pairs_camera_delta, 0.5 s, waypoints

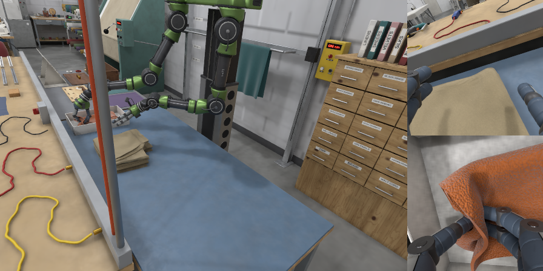R -778 -91 1513, -20 90 38, 77 -9 63, 7, tips 0 -10 145, 12 14 145, -12 15 145. L -477 -76 1291, -75 55 -36, -48 -7 88, 109, tips 0 64 145, 12 -62 147, -12 -62 147. Base. Camera 737, 8 -88 -47

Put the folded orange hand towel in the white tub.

R: position x=-2 y=+1 z=-2 rotation rx=-0.1 ry=-0.1 rz=+0.1 grip=+48 thumb thumb_x=+0 thumb_y=-29 thumb_z=+0 index index_x=+0 index_y=+23 index_z=+1 middle middle_x=+0 middle_y=+20 middle_z=+1 | L: position x=+0 y=+0 z=+0 grip=+1 index index_x=+0 index_y=+0 index_z=+0 middle middle_x=+0 middle_y=+0 middle_z=+0
